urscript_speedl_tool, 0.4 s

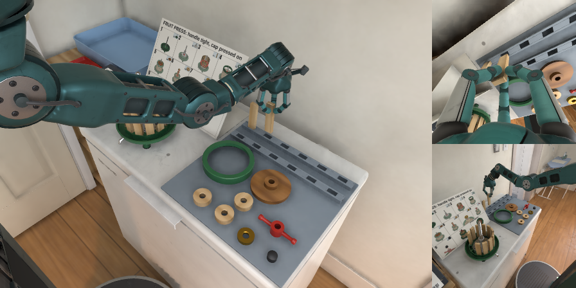R 186 638 802, 7 99 8, -20 9 -98, 10, tips 0 -14 152, 10 6 151, -13 7 152. Base. Camera 789, 1 71 71, 100 -1 0

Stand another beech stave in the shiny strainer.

speedl(in_tool([-0.182, 0.020, -0.107, -0.07, -0.09, -0.58]), a=5)
rq_move(255)
set_thumb([0.000, 0.003, -0.001])
set_index([0.000, 0.000, 0.000])
set_middle([0.006, -0.003, -0.004])
set_base([0.000, 0.000, 0.000])
